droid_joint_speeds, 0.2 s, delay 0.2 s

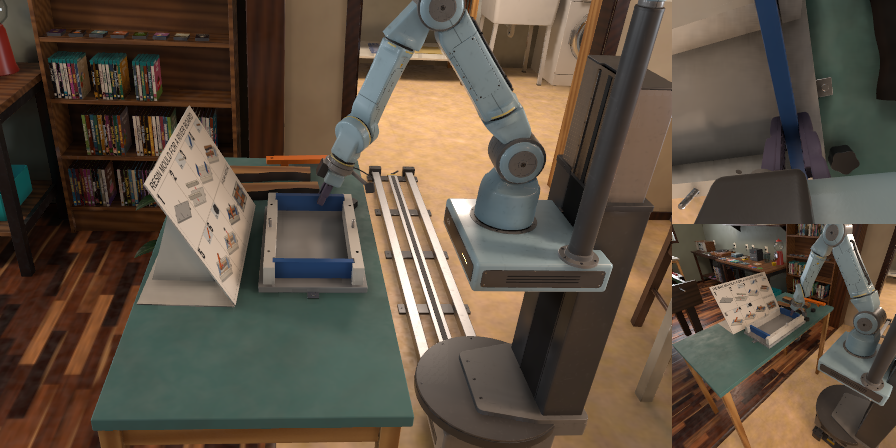R joints 3 29 3 129 35 -3 -35, 522 -2 860, 39 0 -92, 0 -100 0, 14. Torso joints 478. Base. Camera 598 1338 1555, -7 -87 -49, -100 6 5

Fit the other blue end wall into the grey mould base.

[0.06, 0.04, 0.07, 0.01, 0.00, -0.07, 0.03, 0.91, 0.000, 0.000, 0.000, 0.00]
